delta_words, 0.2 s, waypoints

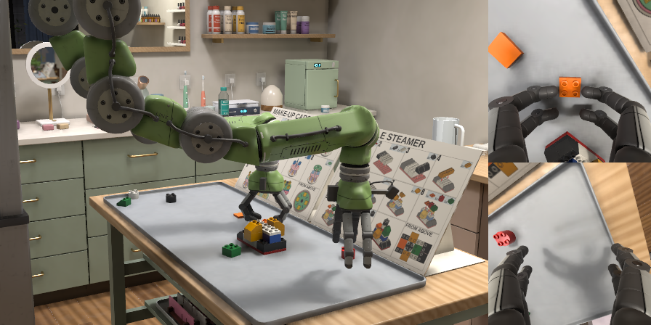R 223 450 1221, 0 100 0, 3 0 -100, 126, tips 18 -72 147, 18 72 147, -18 73 147, -18 -72 147. L 60 516 1591, 0 100 -1, 97 0 -24, 31, tips 18 23 131, 18 -23 131, -18 -23 131, -18 23 130. Base. Camera 1348, 0 21 98, 100 0 0

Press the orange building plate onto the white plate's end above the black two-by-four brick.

R close 20t500511500i500488500m500489500r500511500 L down 3 close 9t500496500i500504500m500504500r500496500 B500500500
